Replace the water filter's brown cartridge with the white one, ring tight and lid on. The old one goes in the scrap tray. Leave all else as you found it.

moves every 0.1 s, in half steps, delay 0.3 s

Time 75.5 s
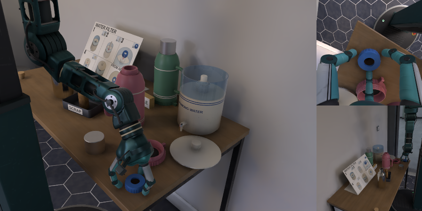C529 R491639387500600500432500574072t500456653i538522653m462522653e425556430

Rt500509500i492496500m508496500
Rt500512500i489494500m511494500
Rt500505500i496498500m504498500
Rt500508498i489494497m511494497
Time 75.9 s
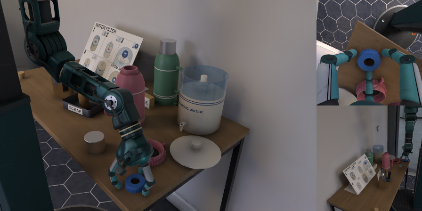C529 R491639387500600500432500574070t500457653i537522653m462522653e425556430

Rt500517493i477487490m523487490
R500498500t500527488i467481482m533481482
R500482500t500526489m532481483
R500460500500498500500t500525490
R500432503500496500500i468482483m532481483
R504408507500494500500
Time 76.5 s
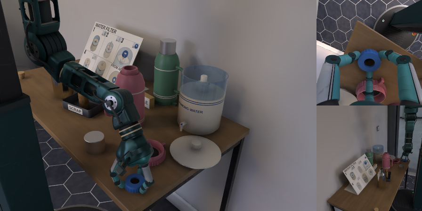C529 R490639387500600500432500574052t500466651i530517652m469518652e425556430

R512396521500492500500
R524394536500488500500
R535402553501482501500
R544412566501478501500
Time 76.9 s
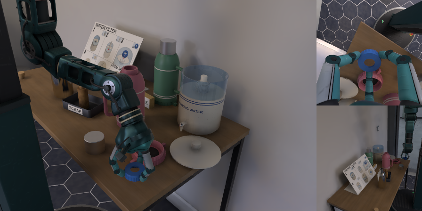C529 R491626387500600500431500572052t500467651i529517652m470518652e422556432

R553426577501474501500
R558438586501472501500
R561448591503472500500
R563452593503472500500
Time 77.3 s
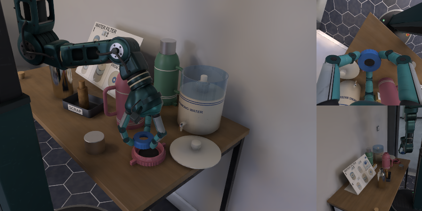C529 R497605397500600499423501563052t500467651i529517652m470518652e422556430

R564454594503470500500
R562454596501472501500
R562454596501474501500
R562454596501476499500
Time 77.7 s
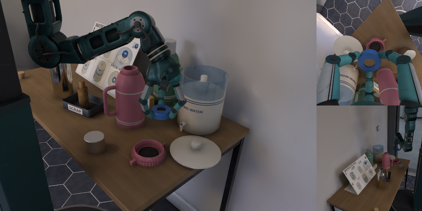C529 R509594415500600499412500547052t500467651i529517652m470518652e431556427

R563454593501478499500
R560454593503480500500
R560454593501480501500
R561456594500480500500
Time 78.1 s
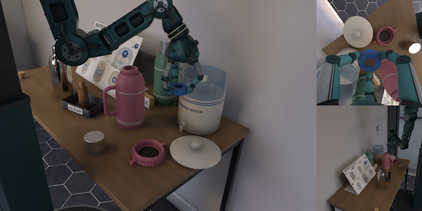C529 R523584435500600499404500529052t500467651i529517652m470518652e447555430

R562468596501480499500
R563488593501478499500
R550526574501476499500
R535556553501476499500
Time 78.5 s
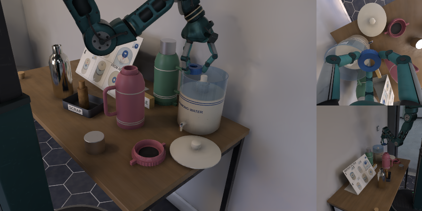C529 R536575454499600499401500514052t500467651i529517652m470518652e464549439

R515558527503482500500
R506542509501488499500
R500524500501494499500
R499512499
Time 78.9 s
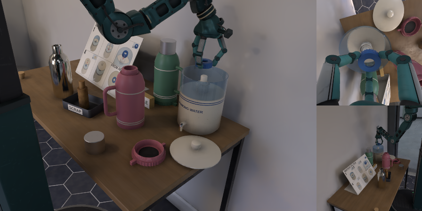C529 R546578470499600499400499498052t500467651i529517652m470518652e472543445

hold
hold
hold
R503518500
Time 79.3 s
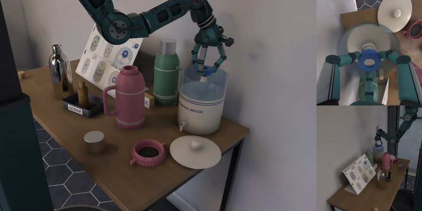C529 R547584471500600500400500492052t500467651i529517652m470518652e471544445

R504536499
R504548499
R501548499
R500538500
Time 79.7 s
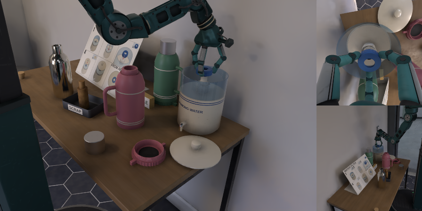C529 R547586471500600500400500492052t500467651i529517652m470518652e471544445

R499524501
R499510501
hold
R499508501
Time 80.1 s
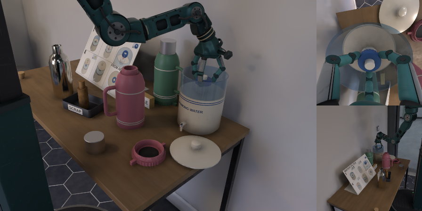C529 R548595471499600500400499492052t500467651i529517652m470518652e470545444

hold
hold
R499506501500502500500
R499506501500508500500
R499506501500514500500
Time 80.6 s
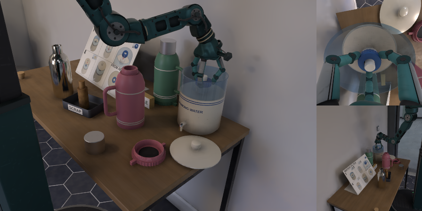C529 R548596471500600500400500492052t500467651i530517652m470518651e470545444

R499506501500518500500
R499506501499528501500
R500508500500540503500
R500508500501558501500
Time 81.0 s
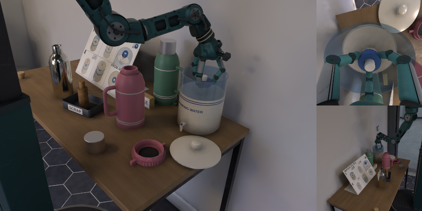C529 R548596471501600500400501499052t500467651i530517652m470518651e470545444

R499508501500572500500
R499508501499584501500
R500508500499592501500
R500508500499596501500
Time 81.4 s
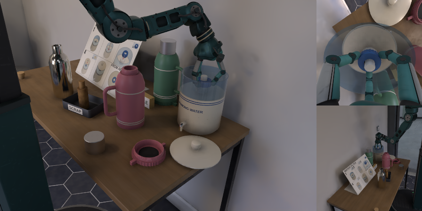C529 R548596471500600501405500532052t500467651i529517651m470518651e472543447

R500508500500596500500
R500508500500596500500
R500508500499594501500
R500508500500582503500
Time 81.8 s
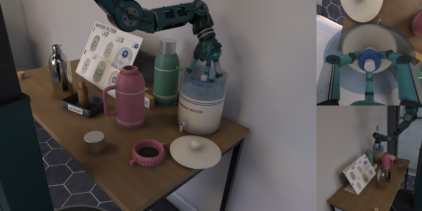C529 R548596471500600500444500583052t500467651i529517651m470518651e479536453

R500506500500564503500
R499506499500538500500t500525490i467482483
R499506499500516500500
hold
